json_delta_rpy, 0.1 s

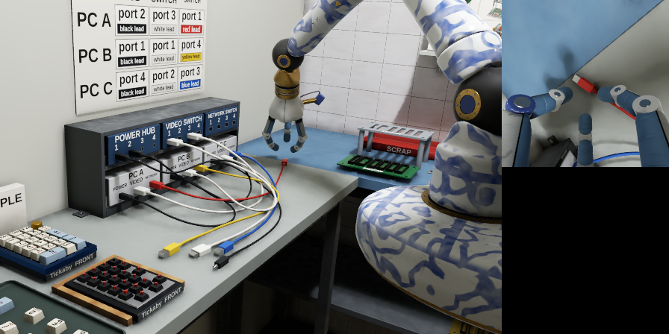R 556 -269 64, 13 -35 -93, -36 86 -37, 36, tips 0 -26 146, 22 13 147, -23 13 147. Base. Camera -35 862 383, 50 -82 -29, -84 -54 6

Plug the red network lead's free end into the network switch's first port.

{"arm": {"position": {"x": 1.1, "y": -2.3, "z": -5.3}, "rotation": {"roll": 1.6, "pitch": 0.7, "yaw": 0.2}}}
